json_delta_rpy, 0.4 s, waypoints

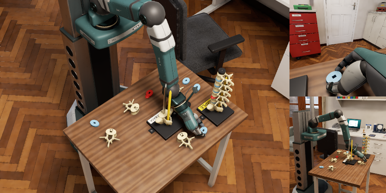R 684 40 774, 40 48 -78, 77 -64 0, 21, tips 16 21 125, 15 71 126, 6 43 71. Base. Camera 1212 -777 2183, -47 42 -78, 66 75 0

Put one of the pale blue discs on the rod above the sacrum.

{"arm": {"position": {"x": -17.2, "y": 4.2, "z": 50.8}, "rotation": {"roll": -0.4, "pitch": 0.4, "yaw": 0.2}, "grip": 0.07, "thumb": {"thumb_x": -0.6, "thumb_y": 4.0, "thumb_z": -1.0}, "index": {"index_x": 0.7, "index_y": -5.1, "index_z": -0.8}, "middle": {"middle_x": 0.0, "middle_y": 0.0, "middle_z": -4.0}}, "base": {"forward": 0.0, "left": 0.0, "turn_left": 0.1}}
